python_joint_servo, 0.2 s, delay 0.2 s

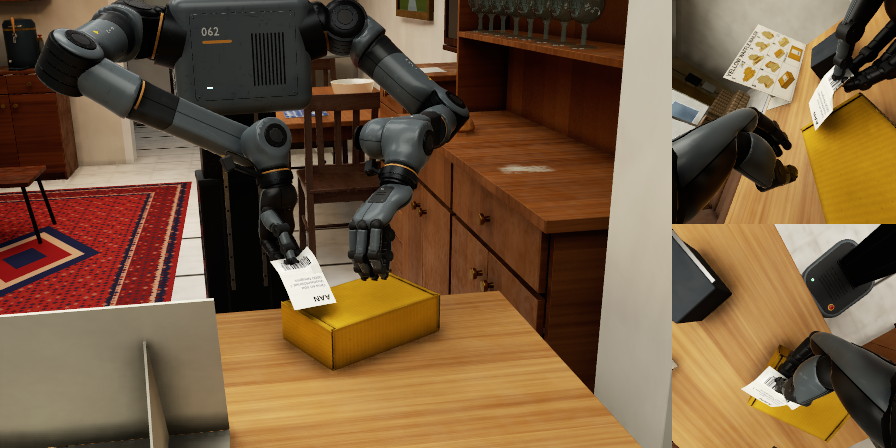R joints 78 40 -105 118 41 -63 -82, 511 4 148, 85 20 -50, -48 -12 -87, 0, tips 16 42 122, 24 52 124, 6 53 124, -13 48 121. L joints 28 43 -38 103 51 -55 -13, 605 130 153, 16 5 -99, -57 82 -5, 24, tips 17 -27 124, 25 -68 125, 6 -67 124, -14 -67 121. Torso joints 763. Base. Camera 1692 -204 589, -93 23 -30, 25 97 -3
right.servo_j([1.354, 0.706, -1.825, 2.056, 0.723, -1.092, -1.428])
right.gripper.move(0.000)
right.move_thumb(0.016, 0.042, 0.122)
right.move_index(0.024, 0.052, 0.124)
right.move_middle(0.006, 0.053, 0.124)
right.move_ring(-0.013, 0.048, 0.121)
left.servo_j([0.489, 0.759, -0.669, 1.797, 0.885, -0.957, -0.231])
left.gripper.move(0.024)
left.move_thumb(0.017, -0.027, 0.124)
left.move_index(0.025, -0.068, 0.125)
left.move_middle(0.006, -0.067, 0.124)
left.move_ring(-0.014, -0.067, 0.121)
torso.move(0.763)
base.move(0.000, 0.000, 0.000)

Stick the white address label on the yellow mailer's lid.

right.servo_j([1.373, 0.467, -1.780, 1.862, 0.796, -1.092, -1.476])
right.move_thumb(0.022, 0.072, 0.106)
right.move_index(0.022, 0.032, 0.115)
right.move_middle(0.006, 0.043, 0.119)
right.move_ring(-0.012, 0.048, 0.121)
left.servo_j([0.489, 0.758, -0.670, 1.799, 0.883, -0.957, -0.229])
left.gripper.move(0.023)
left.move_middle(0.006, -0.066, 0.125)
left.move_ring(-0.015, -0.067, 0.121)
